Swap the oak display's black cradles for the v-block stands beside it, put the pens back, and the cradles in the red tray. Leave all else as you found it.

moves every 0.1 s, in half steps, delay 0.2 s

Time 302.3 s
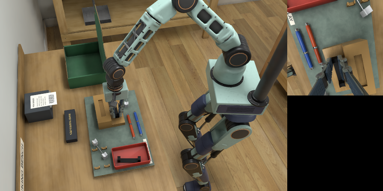C550 R479767440500600500403500475018e538640473

R515434439500566500500
R520464423500582500500
R522492417500588500500
R519500413500594500500
R520500416498594499500
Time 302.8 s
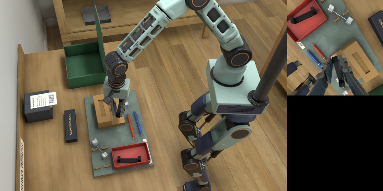C550 R482752428500600500402500520018e546634465

R522500417497592501500
R523512415497592501500
R522532417499590502500
R516546430500578500500
R513546449500558500500
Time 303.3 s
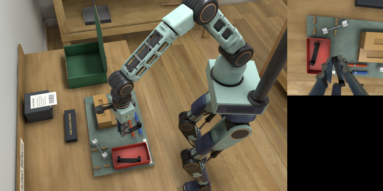C550 R488753405500600500453500588018e549636448

R506532471497534501500
R503514488497516501500
hold
hold
R499514502500500500500
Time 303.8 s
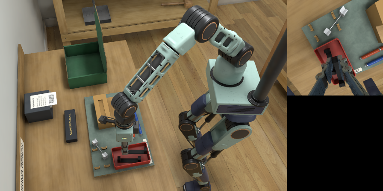C550 R491762393500600500498500600018e549642437

R499528502
R499534502
R500532500
R500524500
R500516500
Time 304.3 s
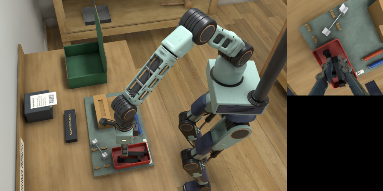C550 R491767393500600500498500600018e547645436

R500506500500502500500
hold
R500500500
hold
R500500500500500500510
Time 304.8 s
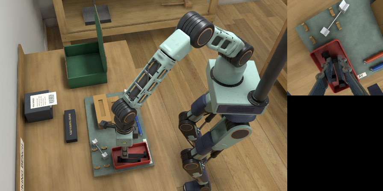C550 R491771393500600500499500600018e546647435

R500500500500500500505
hold
hold
hold
hold
